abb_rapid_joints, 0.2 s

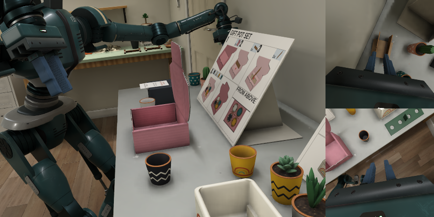R joints 63 62 -32 123 -103 112 30, 426 -312 238, 39 -3 -92, 25 -96 13, 26. L joints 65 57 -30 47 -110 97 -59, 537 564 129, 27 -22 -94, -65 -76 0, 22. Torso joints 334. Base. Camera 848 -662 363, -46 82 -35, 88 46 -10
T_ROB_R: MoveAbsJ [63.0,62.4,-31.6,122.8,-103.2,112.0,30.4], vmax, fine, tool0;
T_ROB_R: g_MoveTo 25.6;
T_ROB_L: MoveAbsJ [65.2,56.7,-30.0,46.8,-109.6,96.7,-59.5], vmax, fine, tool0;
T_ROB_L: g_MoveTo 21.7;
Set_torso [333.9];
Set_base [0.0,0.0,0.0];

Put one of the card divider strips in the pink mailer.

T_ROB_R: MoveAbsJ [63.1,62.3,-31.7,122.7,-103.3,112.0,30.4], vmax, fine, tool0;
T_ROB_L: MoveAbsJ [64.6,55.6,-30.5,43.9,-110.0,94.3,-61.0], vmax, fine, tool0;
Set_base [0.0,-0.1,0.0];
